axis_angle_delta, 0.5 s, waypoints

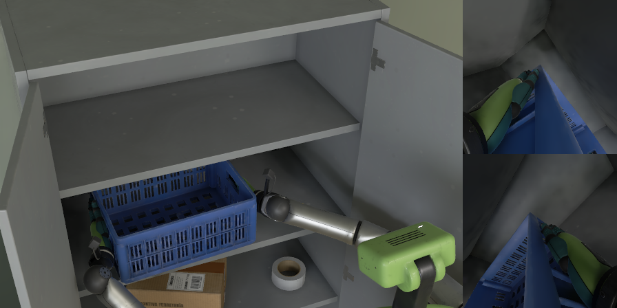R 696 352 135, 17 98 -7, 98 -17 -14, 29, tips 53 105 74, 26 144 96, 4 154 101, -17 145 97, -40 123 85. L 591 613 147, 71 -70 7, -70 -71 -6, 29, tips 53 -104 74, 27 -143 96, 6 -154 101, -17 -145 97, -40 -123 85. Camera -862 481 1357, 81 -10 -58, -12 -99 0

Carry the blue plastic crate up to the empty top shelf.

right position: -1.8 2.1 1.1; rotation: -0.81 -0.28 0.52 1.6; gripper: 3.0; thumb: 0.7 -0.4 0.2; index: 0.1 -0.4 0.4; middle: 0.0 -0.3 0.4; ring: 0.0 -0.1 0.0; little: 0.0 0.0 0.0
left position: -1.6 -0.3 0.6; rotation: 0.57 0.17 0.80 2.2; gripper: 2.8; thumb: 0.5 0.2 0.0; index: -0.1 0.1 0.1; middle: -0.1 0.2 0.1; ring: 0.0 0.0 0.0; little: 0.0 0.1 0.0
